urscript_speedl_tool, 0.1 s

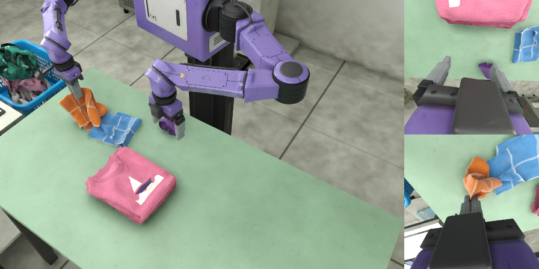R -455 928 985, 8 100 -5, 76 -9 -64, 6. L -110 872 777, 0 100 0, -73 0 68, 94. Base. Camera 1835, 0 76 65, 100 0 0

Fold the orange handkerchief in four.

speedl(in_tool([0.004, 0.047, -0.042, 0.18, -0.01, 0.22]), a=5) # right
rq_move(252) # right
speedl(in_tool([0.000, 0.000, 0.000, 0.00, 0.00, 0.00]), a=5) # left
rq_move(0) # left
set_base([0.000, 0.000, 0.00])
